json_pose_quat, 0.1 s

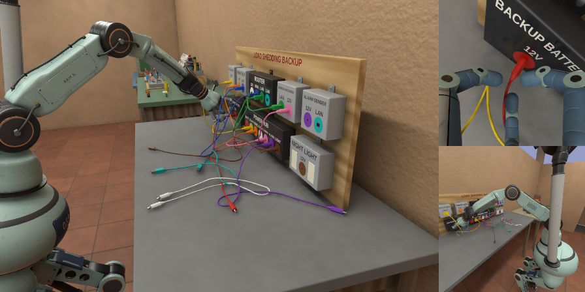R 658 391 78, 69 18 -70, 21 -98 -5, 27, tips 0 -22 133, 18 10 133, -18 11 132. Base. Camera 319 -869 424, 22 91 -35, 97 -25 -4
{"arm": {"position": [0.658, 0.391, 0.078], "rotation": [0.062, -0.917, -0.087, -0.384], "gripper": 0.027, "thumb": [0.000, -0.022, 0.133], "index": [0.018, 0.010, 0.133], "middle": [-0.018, 0.011, 0.132]}, "base": [0.000, 0.000, 0.000]}

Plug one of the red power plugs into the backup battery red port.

{"arm": {"position": [0.635, 0.391, 0.091], "rotation": [0.062, -0.917, -0.087, -0.383], "gripper": 0.029, "index": [0.019, 0.011, 0.133], "middle": [-0.021, 0.012, 0.133]}}
